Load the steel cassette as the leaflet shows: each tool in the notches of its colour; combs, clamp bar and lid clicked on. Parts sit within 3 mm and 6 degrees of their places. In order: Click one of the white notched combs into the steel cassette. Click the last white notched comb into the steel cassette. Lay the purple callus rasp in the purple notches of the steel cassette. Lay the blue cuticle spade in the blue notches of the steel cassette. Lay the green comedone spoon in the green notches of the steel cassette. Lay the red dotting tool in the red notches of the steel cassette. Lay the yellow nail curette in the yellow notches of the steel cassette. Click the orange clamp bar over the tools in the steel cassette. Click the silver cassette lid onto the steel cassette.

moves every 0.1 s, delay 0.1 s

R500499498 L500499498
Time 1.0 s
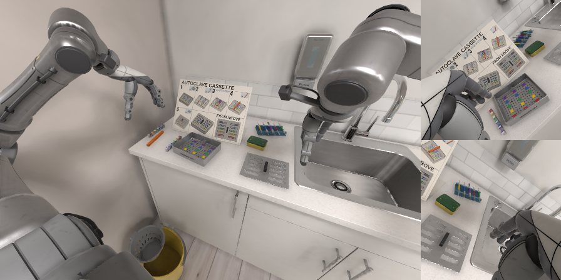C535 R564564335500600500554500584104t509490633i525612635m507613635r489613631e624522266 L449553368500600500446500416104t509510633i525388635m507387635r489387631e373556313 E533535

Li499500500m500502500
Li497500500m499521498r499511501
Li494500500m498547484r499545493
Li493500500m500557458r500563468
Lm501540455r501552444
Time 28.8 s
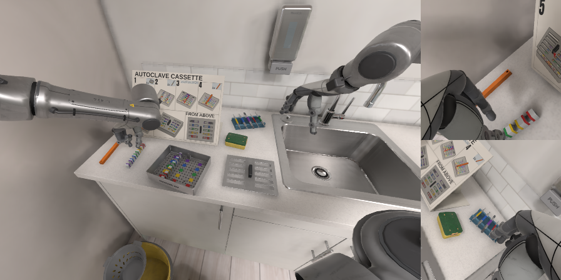C541 R570570356500600500468500595104t509490633i525612635m506613635r489613631e642515273 L423608367497598482599500484006t516466634i517433635m507453580r489457571e404527304 E482541

L501502504473500505500e554515523
L501501502480501504500e548510518
L501499501488501503500e536506511
L499499499494500501500
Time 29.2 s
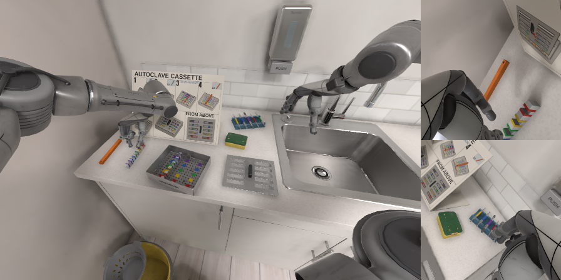C541 R570570356500600500468500595104t509490633i525612635m506613635r489613631e642515272 L423608367492587451599500483006t516466634i517433635m507453580r489457571e422530310 E482541

hold
hold
hold
L500507499501501501500
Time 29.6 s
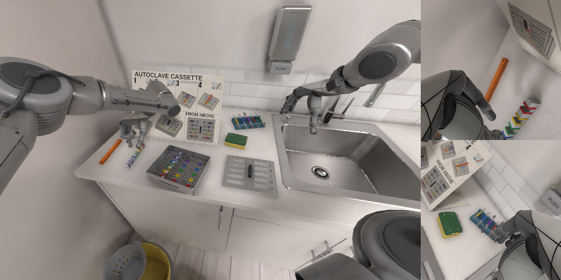C541 R570570356500600500468500595104t509490633i525612635m506613635r489613631e642515273 L423608367492585447599499484006t516466634i517433635m507453580r489457571e423531311 E482541

L500514498
L499518498
L498517499
L499513499
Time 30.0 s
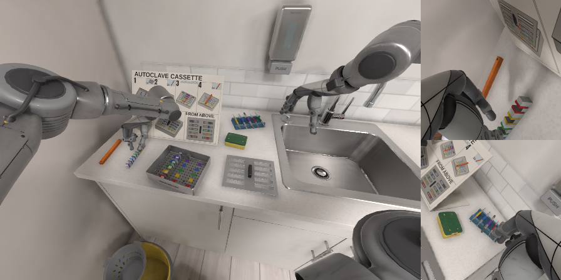C541 R570570356500600500468500595104t509490633i525612635m506613635r489613631e642515273 L423614367491585448599500483006t516466634i517433635m507453580r489457571e423535312 E482541

L500508498
L500503498
hold
hold
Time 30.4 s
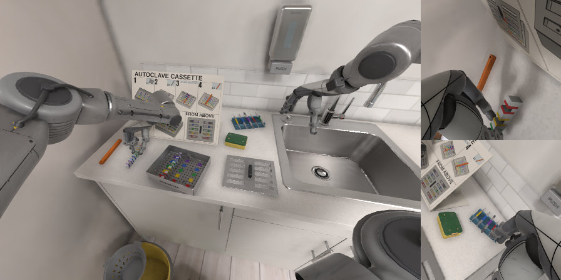C541 R570570356500600500468500595104t509490633i525612635m506613635r489613631e642515273 L423618367491585448599501483006t516466634i517433635m507453580r489457571e423537312 E482541

hold
Lt500498500i500503500
Lt501496500i500505500
Li500505500
Lt500497500i500505500
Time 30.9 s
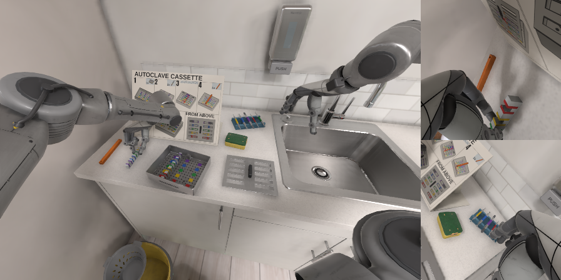C541 R570570356500600500468500595104t509490633i525612635m506613635r489613631e642515273 L423618367491585448599500483002t516463634i517436636m507453580r489457571e423537312 E482541

Lt499500500i500502500
Lt501489496i502512495m500500499r500500499
Lt502477491i504522490m500500496r500500497
Lt503470487i505528486
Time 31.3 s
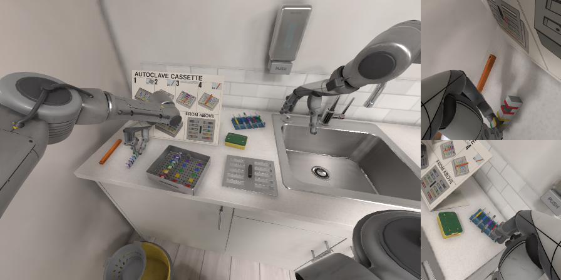C541 R570570356500600500468500595104t509490633i525612635m506613635r489613631e642515273 L423618367491585448599500483000t517462634i517439635m507453578r489457570e423537312 E482541

L500494498t503471487m500500497r500500497
L500486498t503471487m500500497r500500497e504492500
L499474498500501500500t503472487m500500497r500500497
L500463498t503472488i504528486m500500497r500499497
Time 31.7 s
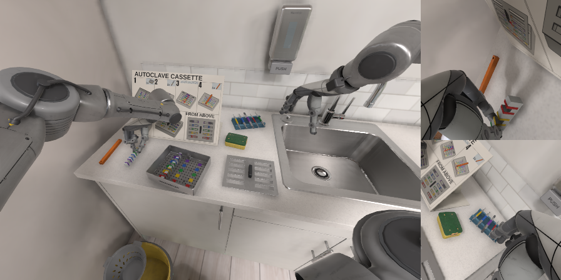C541 R570570356500600500468500595104t509490633i525612635m506613635r489613631e642515273 L424613367490585448598500482000t517461633i519439635m507453574r489456566e423533311 E482541

L502462497500504500500t503472488m500500497r500499497e507470495
L506474495500510500500t503472488m500500497r500499497e509470495
L511486493500518501500t503472488m500500497r500499497e503475494
L516495491500524500500t503472487m500500497e497479493
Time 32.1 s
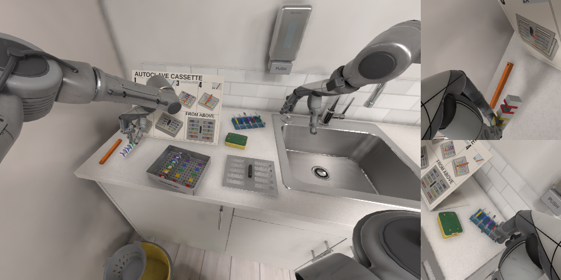C541 R570570356500600500468500595104t509490633i525612635m506613635r489613631e642515273 L426601366482585450595501468000t517461633i518439635m507453570r489455562e424520308 E482541

L518498489500529500500t503472487m500499498r500499499
L520500487500531500500t503472488m500499498r500499499e488485491
L521499487500532499500t503472488m500499499r500499499
L521499487500532499500t503472488
